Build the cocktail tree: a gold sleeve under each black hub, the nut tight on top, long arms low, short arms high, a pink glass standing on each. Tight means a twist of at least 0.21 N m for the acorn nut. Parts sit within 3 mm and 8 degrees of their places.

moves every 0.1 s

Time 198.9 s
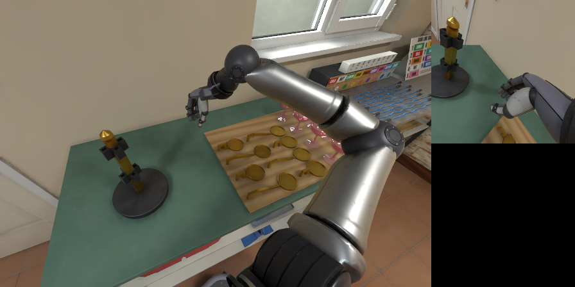C546 R483571346480597483433500574023t512522605i517557606m503557605r490558602e571555310 E463546

B516522431
B514519439
B512516448
B509513459
B506509472
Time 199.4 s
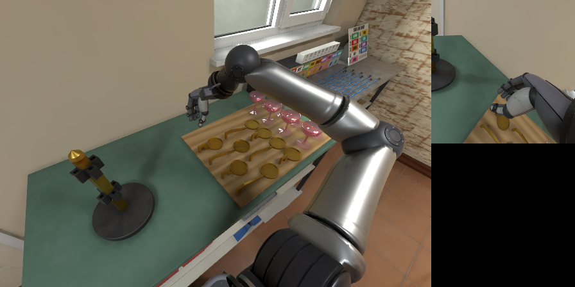C546 R483571346480597483433500574023t512522605i517557606m503557605r490558602e572555309 E463546

B503504486
hold
hold
hold
hold
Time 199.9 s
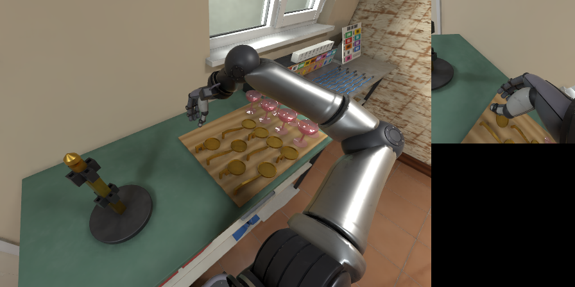C546 R483571346481597483433500574023t512522605i517557606m503557605r490558602e572555308 E463546

R508510499499500501500
R520523500
R536539499498499503500
R547548496497499503500e526568475
R553553492496499503500
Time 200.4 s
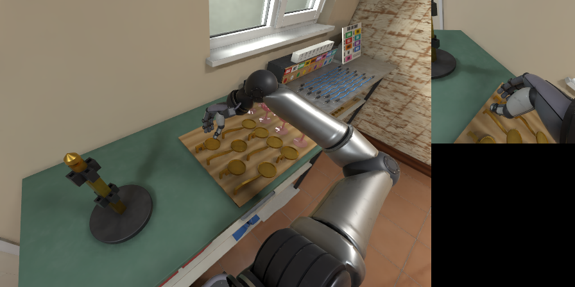C546 R496584345477595480432499574023t512522605i517557606m503557605r490558602e579571303 E463546

R556555490496499503500
R556555488497499503500
R556555486497499503500
R555553485497499502500
R552551484497499501500
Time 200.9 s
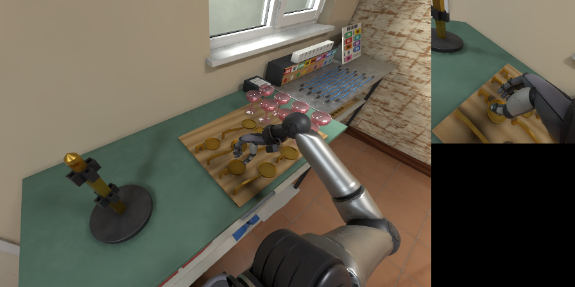C546 R521609340472593475432499573023t512522605i517557606m503557605r490558602e585600281 E463546

R541543486498499501500
R527532489e497518470
R514518494
R505508497
hold
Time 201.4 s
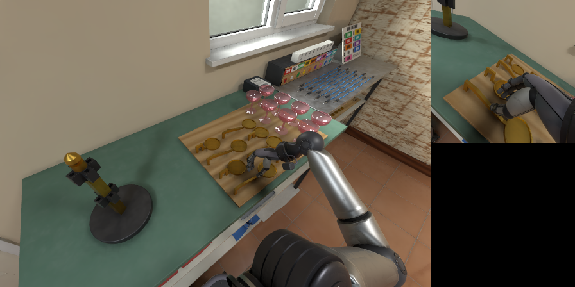C546 R531620336472592474431499573023t512522605i517557606m503557605r490558602e584608268 E463546

hold
hold
hold
hold
R498499501
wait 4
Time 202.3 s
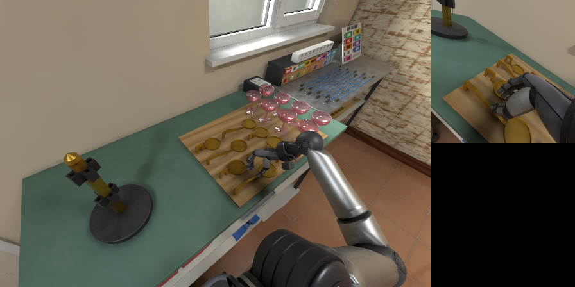C546 R531620336472592474431500573023t512522605i517557606m503557605r490558602e585608268 E463546

R496511497499500500500
R492522494e505495489
R490529492e508490485
R491527492e509487487
R494518494e506491491
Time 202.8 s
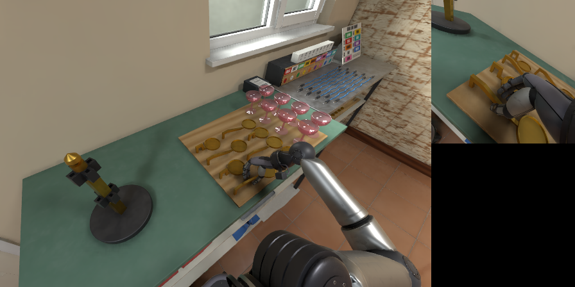C546 R528629334472592473431500573023t512522605i517557606m503557605r490558602e587605265 E463546

hold
hold
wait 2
Rt500506500i500494500m500495500r500495500
hold
Rt500506500i500494500m500495500r500495500
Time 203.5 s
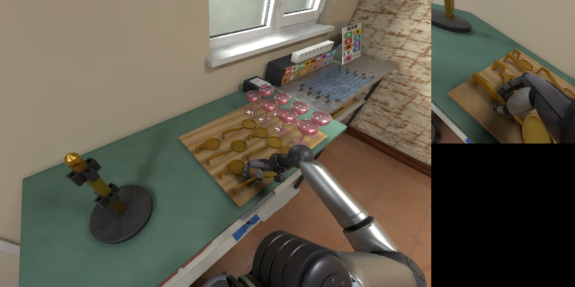C546 R527630333472592473431500573015t512525605i517553606m503553605r490555602e587604263 E463546

Rt500506500i500493500m500495500r500495500
Rt500506500i500494500m500495500r500495500
Rt500506500i500493500m500495500r500495500
Rt500501499i500498499m500495500r500495500
Ri500498499r500495500
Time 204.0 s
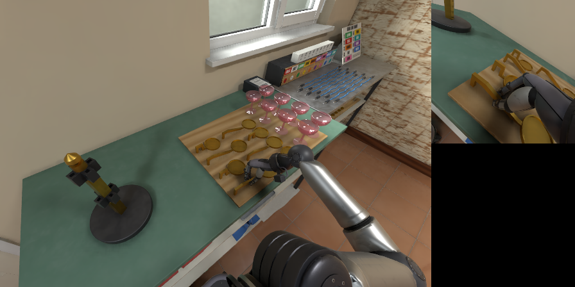C546 R527630334472592473431500573005t512530605i518548607m503547606r490548602e587604263 E463546

Rt501514495i499489496m500497498r500492500
Rt503527489i499486494m500496497
Rt505535483i499483492m500494496r500494498
Rr501494497
Rm501495497r501493497
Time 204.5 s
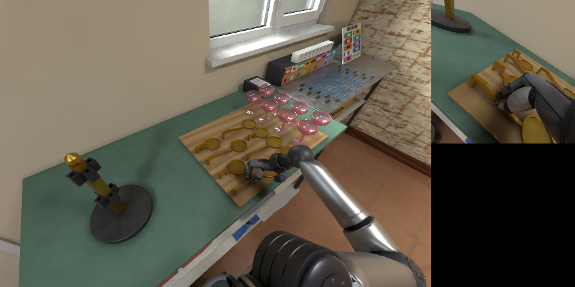C546 R527630334472592473431500573002t513531605i517546606m503545604r489543603e587604263 E463546

Rt503532484i499481491r501494497
hold
hold
R500488500
R501474500
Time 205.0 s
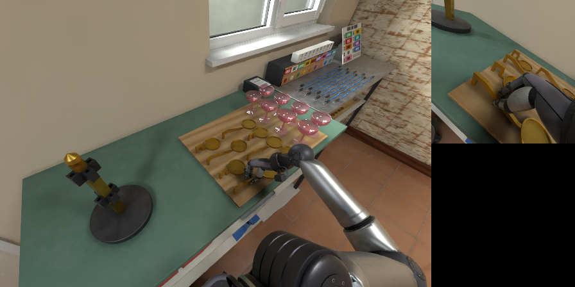C546 R528628334472592473431500573002t513531605i517546606m504545604r489543603e587604263 E463546

R506456500e503493508
R512444499500498500500e503492512
R521438498501497500500e503490513
R529437498501495500500e504488515
R535438498501494500500e504485517
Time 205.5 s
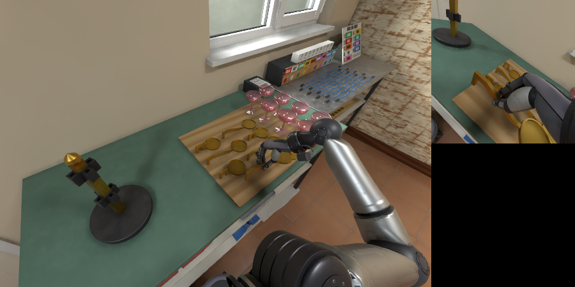C546 R536604333473592473429499570002t513531605i517547607m504545604r489543603e589600268 E463546

R538440499501493500500t502531484i499480490m500495498r502493497e503483522
R540441501501492500500
R540442503501492500500e505469523
R538443506501491500500e506459521
R533446507501491500500e505455519
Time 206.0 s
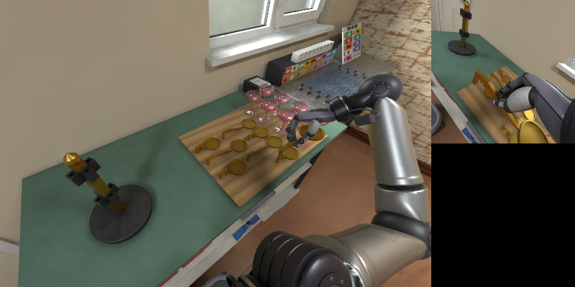C546 R554578334475593472421498561002t514532605i517547606m504545605r490542603e591589277 E463546

R525456508501492500500t501530484i499479490e502461517
R516468507e500471513
R507482505500497499500
R502492502
hold
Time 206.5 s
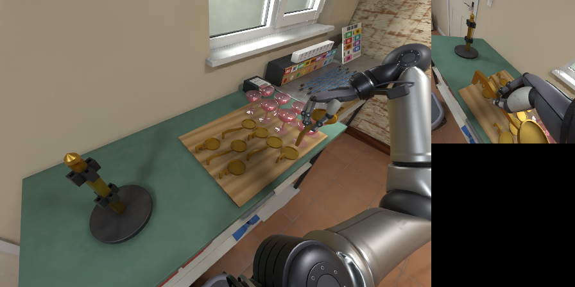C546 R560568336477593470417498556002t514532605i518547606m504545605r490542603e591577283 E463546

hold
Rt500530485r501493496
R499499500
R499494500e500495500
R499486500e500487500
R498477500e499479502
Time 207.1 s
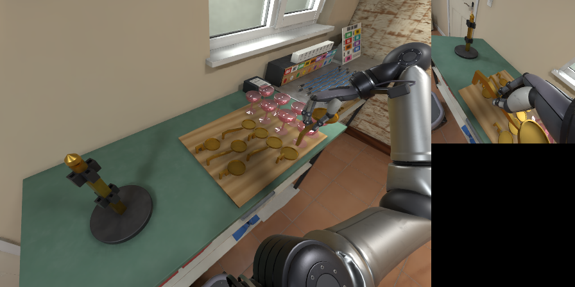C546 R560567336478593470417498556002t514532605i518547606m504545605r489542603e591577283 E463546

R498470500e499474502
R498468500e499472503
R499472500e499474501
R499478499e500477497
R499487499t499530485m500496498e501483497
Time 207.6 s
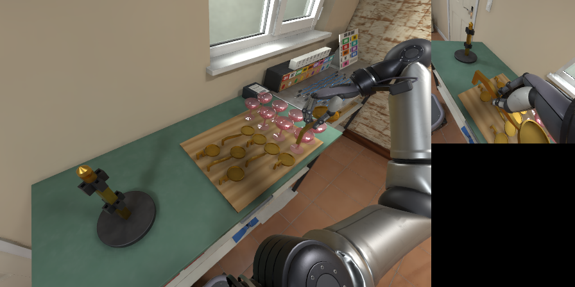C546 R560566337478593470417498556002t514532605i518547606m504545605r489542602e591576284 E463546

R499494499e501491497
R499498500
hold
hold
hold
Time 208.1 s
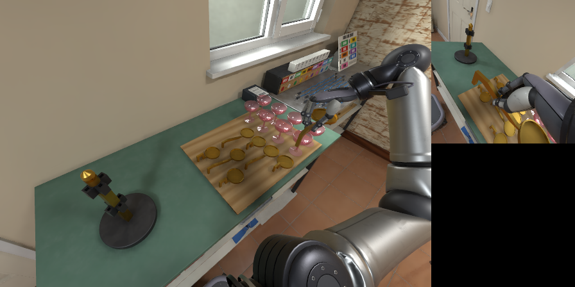C546 R560568337478593470417498556002t513531605i518547606m504545605r489542603e591577283 E463546

hold
B500500503
B499500512
Rt498530484r502492496 B497499524
B495498536
B494498546
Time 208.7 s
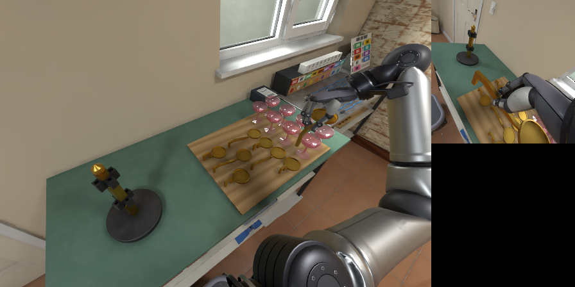C546 R560568337478593470417498556002t513532605i518547606m504545605r490542603e591577283 E463546

B493498555
B493497563
B492497570
B491497575
B490496578
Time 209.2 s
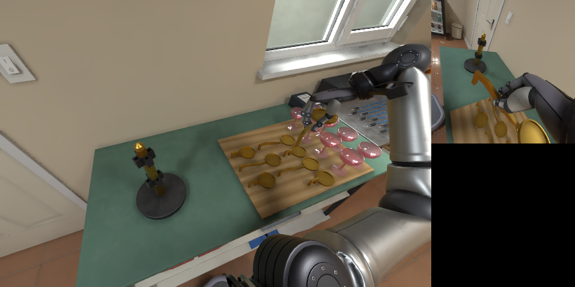C546 R560568337478593470417498556002t513532605i518547606m504545605r490542603e591577283 E463546

B490496579
B491497578
B491497576
B492496572
B492497566
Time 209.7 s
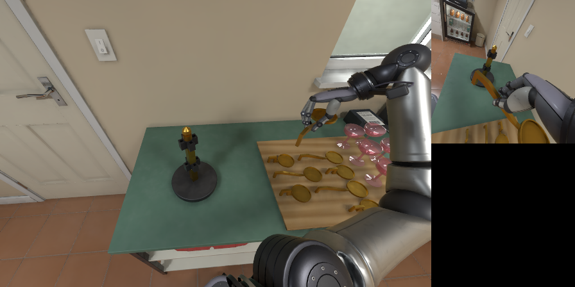C546 R560568337478593470417498556002t513532605i518547606m504545605r490542603e591577283 E463546

B493498558
B494498550
B495498541
B496499530
B498499518
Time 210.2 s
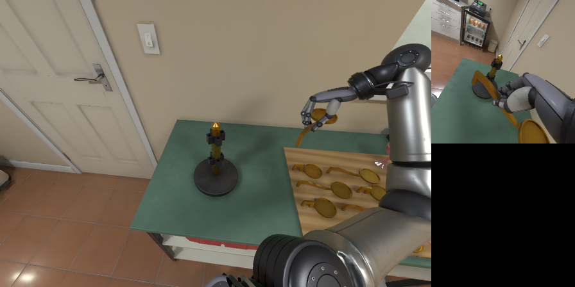C546 R560568336478593470417498556002t513532605i518547606m504545605r490542603e591577283 E463546

B499499508
B500499507
B499499516
B499497528
B498496539
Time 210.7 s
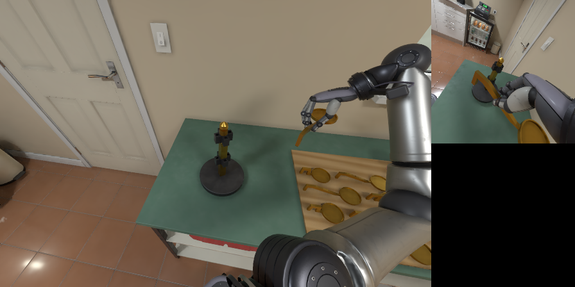C546 R560568337478593470417498556002t513532605i518547606m504545605r490542603e591577283 E463546

B498495549
B498494558
B498493566
Rt498529485m500497499r501492495 B497492572
B497492576
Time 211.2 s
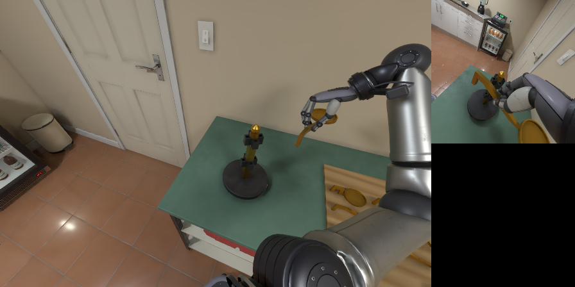C546 R560568337478593470417498556002t513532605i518547606m504545605r490542603e591577283 E463546

B497491578
B497491578
B497492578
B498492575
B498492571
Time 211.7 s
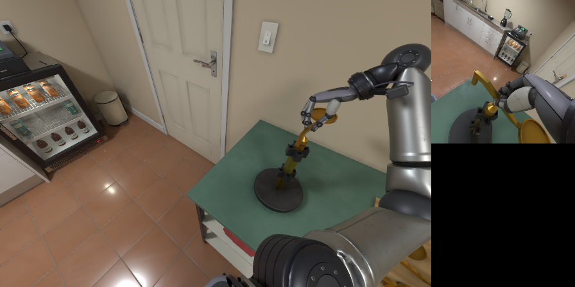C546 R560568337478593470417498556002t513532605i518547606m503546605r490542602e591577283 E463546

B498493564
B498495557
B498495548
B498496538
B499497527
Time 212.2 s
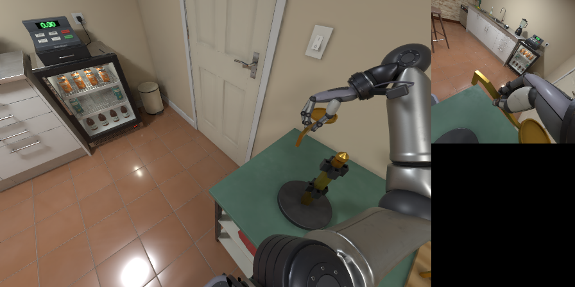C546 R560568336478593470417498556002t513532605i518547606m503546605r490542602e591577283 E463546

B499499516
hold
hold
hold
hold
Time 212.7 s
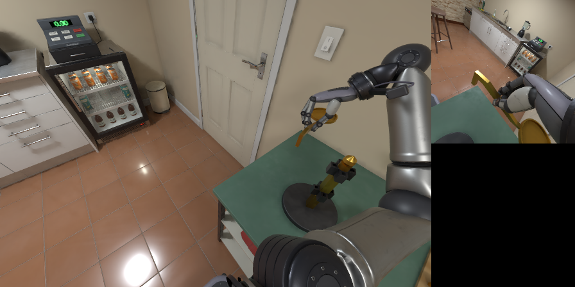C546 R560568337478593470417498556002t513532605i518547606m503546605r490542602e591577283 E463546

hold
hold
R506511501501496500500e503497493
R515524503501491500500e505493488
R529540507502487500500e506488487
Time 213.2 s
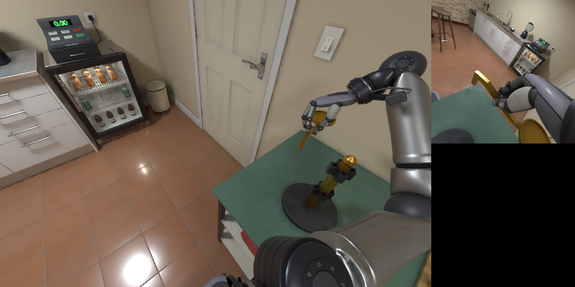C546 R564573337479593470414497550002t513532605i518547606m503546605r490542602e592576281 E463546

R539549511503485501500e504486492
R547554514503484501500e500486504
R550556515503485500500
R549556515503486500500
R545554513502488500500
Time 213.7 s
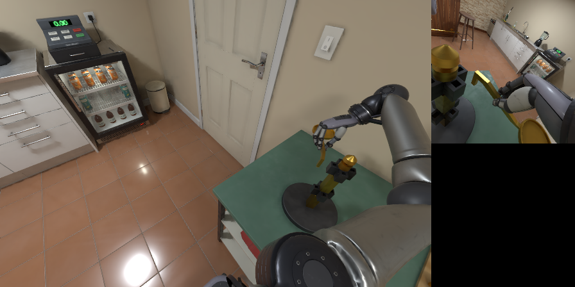C546 R585598344484594469405494530002t513532605i518547606m503546605r490542602e591572283 E463546

R534545508502491499500
R521534503501494499500
R509519499
hold
R500501499
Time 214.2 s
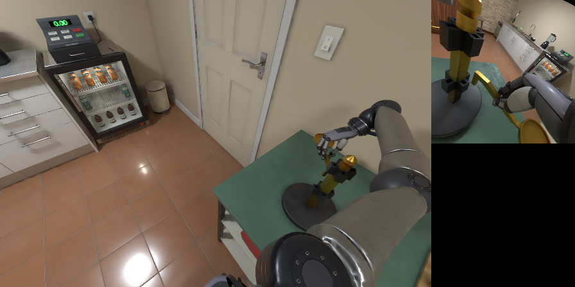C546 R593609345486594469403493523002t513532605i518547606m503546605r490542602e587572291 E463546

R499499500501500499500
Rt497529485r501492495
hold
R498499498500499501500
R497503494498497505500
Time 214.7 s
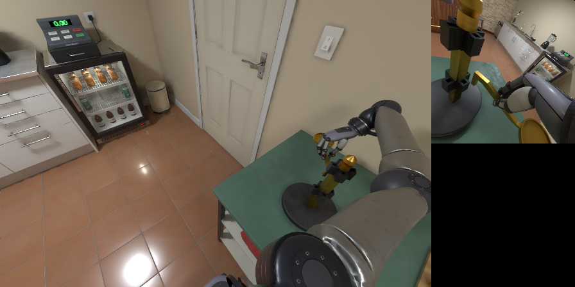C546 R593609345486594469403493522002t512532605i518547606m503546605r490543602e587572291 E463546

R495507489496495509500e497498506
R495509487495496510500e497496506
R496508487496497509500
R497505491498498506500
R498502495499499503500
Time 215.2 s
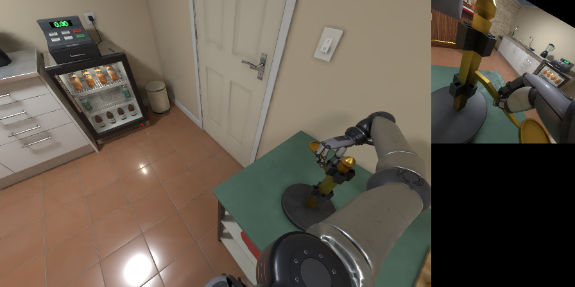C546 R591614340476590463403482518002t512532605i518547606m503546605r490543602e587573292 E463546

hold
R498499499r501493496
hold
hold
hold
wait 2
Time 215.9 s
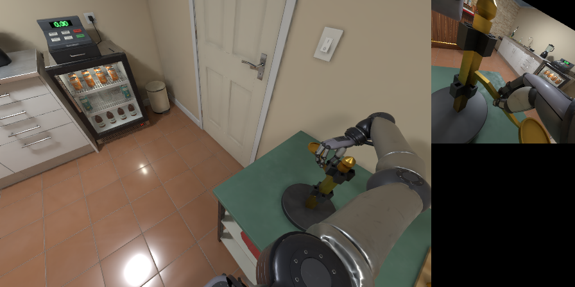C546 R591614340476590463403481518002t512532605i518547606m503546605r491543602e587573292 E463546

Re500496501
hold
R498499499
hold
hold
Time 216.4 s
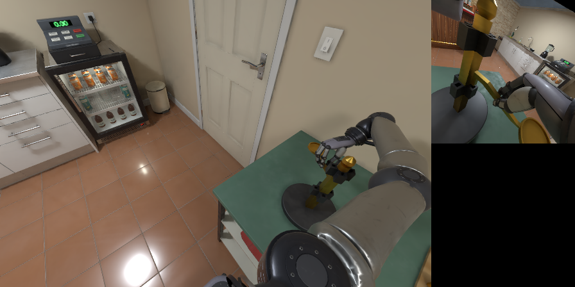C546 R591614340476590463403482518002t512532605i518547606m503546605r491543602e587571292 E463546

hold
R499500499500502499500
R500501499501503499500
R500502499501503499500
R500502500
R499502500
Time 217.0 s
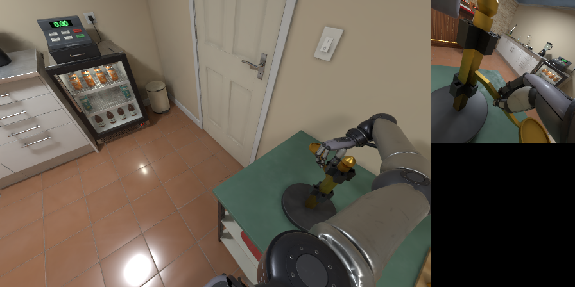C546 R591615340476590464404482521002t512532605i518547606m503546605r491543602e588571290 E463546

R500501501
R501500501t499529486m500496498r500493496
R501500501
R500500500500500498500
R498499499501500496500
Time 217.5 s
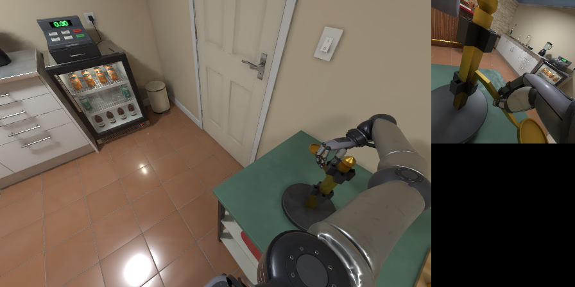C546 R592616340476590464404483521002t512531605i518547606m503546605r490543602e587572292 E463546

R496498498502500494500
R496498498502500494500
R497498499502500495500
hold
R498499499
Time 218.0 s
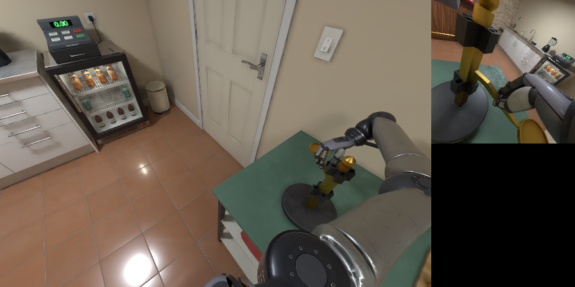C546 R591616340483592466403489520002t512531605i518547606m503546605r490543601e589571287 E463546

hold
hold
R497497499504501496500
R496496498507501492500
R496499497507500492500
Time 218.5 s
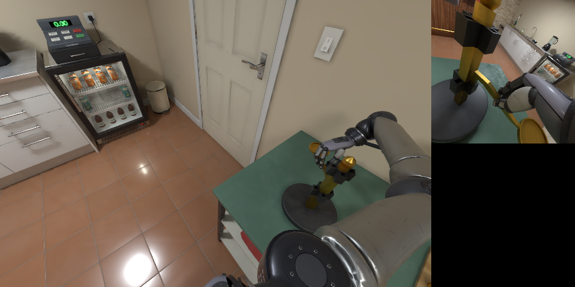C546 R591615339486594469402493521002t512531605i518546606m503546605r490543602e591570283 E463546

R498504497504500495500
R499510499502500498500m501496498r500494497
R499513499
R498512499502500499500
R498510499
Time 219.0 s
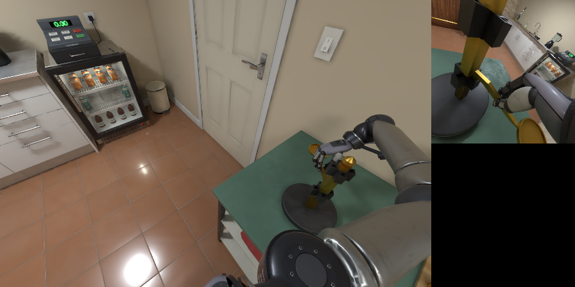C546 R591619339491596473402496521002t512531605i518546606m504546605r489543601e592570281 E463546

hold
R499502499501500500500
hold
hold
Rt499523490i499484493m500497498r501495498
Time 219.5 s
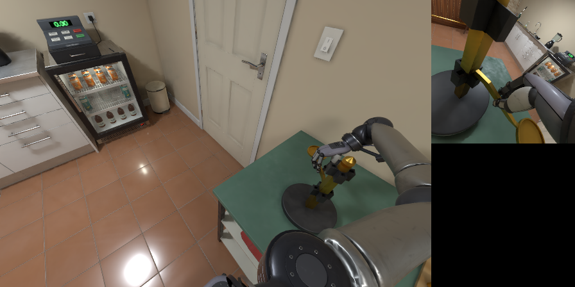C546 R591621339491596475402496521002t512531605i518546606m504546605r489543601e592570280 E463546

Rt499508497i500495498m500499499r501498499
Rt500499500i501501500m500501500r500501500
Rt500498500i502502500m500502500r500502500
Rt500497500i501503500m500503500r500504500
Rt500496500i500504500m500505500r500504500
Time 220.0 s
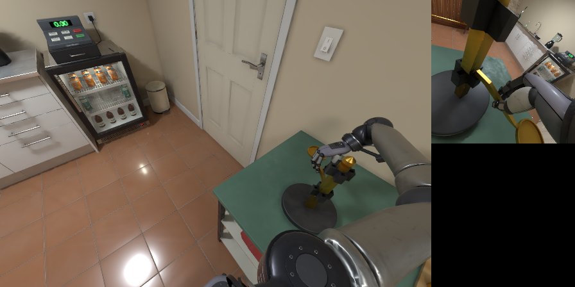C546 R591621339491596475402496521008t511528605i518549606m504548605r489545602e592570280 E463546

Rt501491499i500510499m500510500r500511500
Rt501493499i500508499m500508500r500510500
Rt501496499
Ri500501500r501504500
hold
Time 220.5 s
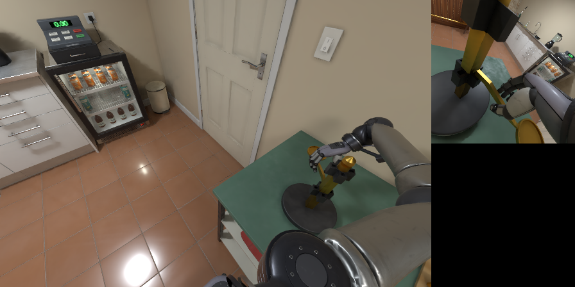C546 R591621339491596475402496521024t513521604i518558605m504557605r489557602e592570280 E463546

hold
hold
R499490502
R501480505
R505475505499503500500
R511478503499508500500
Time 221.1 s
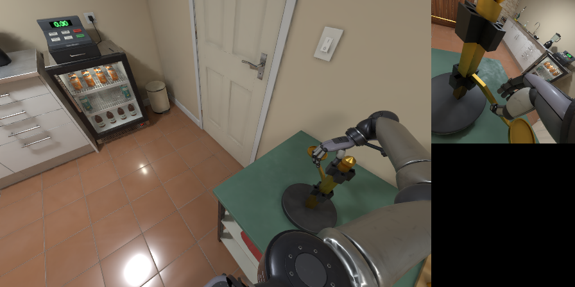C546 R592615341491596475403496522024t513521604i518557605m504557605r490558602e592570281 E463546

R520487497498515500500
R529495492498522500500
R534504488497526500500
R534508487497527500500
R527510489497523500500
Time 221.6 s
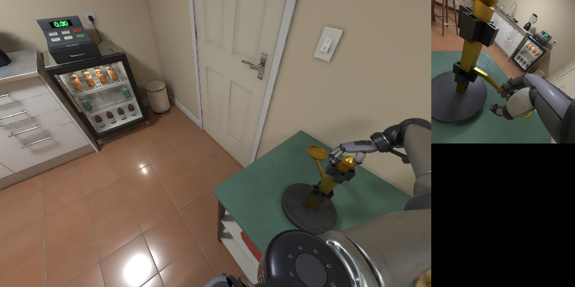C546 R605615337482595476416498554024t513521604i518557605m504557605r490558602e593569277 E463546

R519508492498517500500
R510505496499510500500
hold
hold
R498499500
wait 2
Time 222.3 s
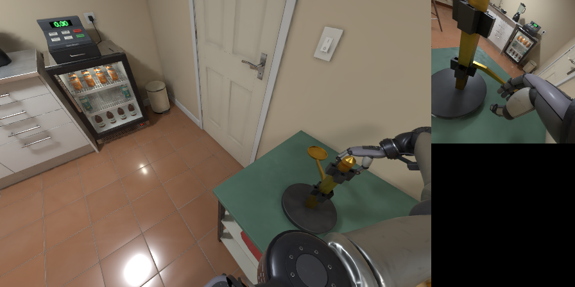C546 R609617336478595477423498564024t513521604i518557605m504557605r490558602e594570274 E463546

hold
B501501495
B501502486
B502503476
B504503466
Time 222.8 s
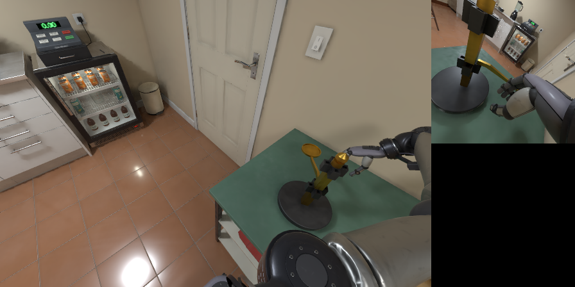C546 R609617336478595477423498564024t513521604i518557605m504557605r490558602e593570275 E463546

B505505457
B505506448
B506507441
B507507434
B508508428
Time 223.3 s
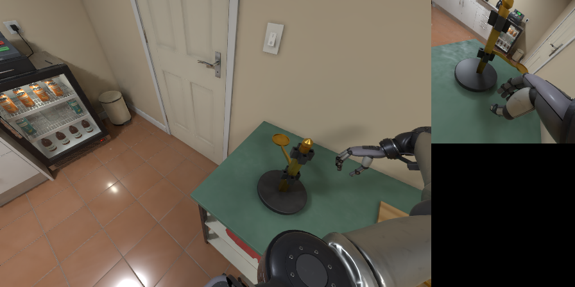C546 R609617336478595477423498564024t513521604i518557605m504557605r490558602e593570277 E463546

B508508424
B509508421
B509509420
B509509419
B509509420
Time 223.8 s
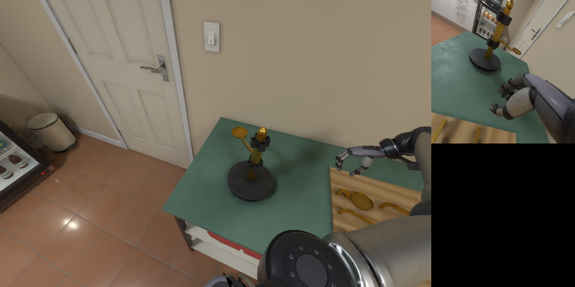C546 R609617336478595477423498564024t513521604i518557605m504557605r490558602e593570277 E463546

B509508422
B508508425
B507507430
B507507436
B506507442
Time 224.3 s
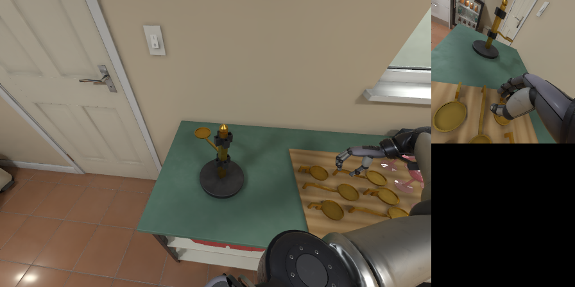C546 R609617336478595477423498564024t513521604i518557605m504557605r490558602e593570276 E463546

B505506450
B504504459
B503503469
B502503478
B502502488
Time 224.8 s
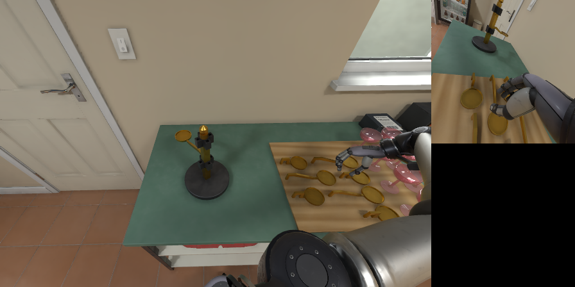C546 R609617336478595477423498564024t513521604i518557605m504557605r490558602e593570275 E463546

hold
hold
hold
hold
hold
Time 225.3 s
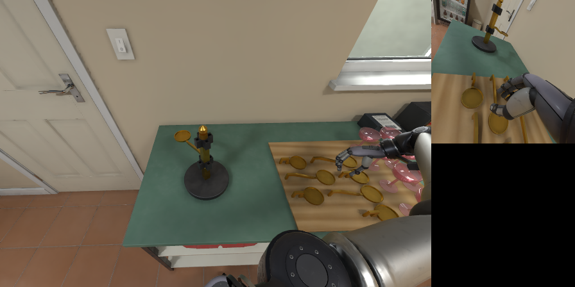C546 R609617336478595477423498564024t513521604i518557605m504557605r490558602e594570274 E463546

R506506496499508500500
R515513493499517501500
R527522490498527502500
R535528489497535502500
R540531490497539503500
